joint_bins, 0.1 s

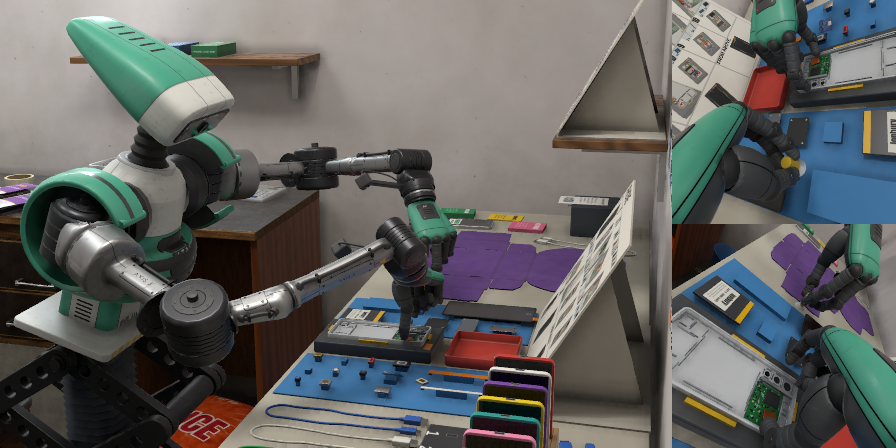R joints 86 29 -62 83 100 -72 -45, 572 4 40, 0 13 -99, 0 99 13, 42, tips 15 7 118, 15 86 120, 6 43 74, -10 41 66, -21 39 59. L joints 95 60 -70 104 95 -65 -13, 562 163 73, 0 -1 -100, -57 82 0, 4, tips 15 -36 125, 25 -55 126, 6 -56 125, -10 -43 56, -22 -41 51. Torso joints 129. Base. Camera 907 -1483 614, -29 92 -25, 96 29 -2

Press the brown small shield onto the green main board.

128 127 128 128 128 128 128 112 128 128 128 128 128 128 128 128 128 128 128 128 128 128 128 128 128 128 128 128 128 128 0 128 128 128 128 128 128 128 128 128 128 128 128 128 128 128 128 128 128 128
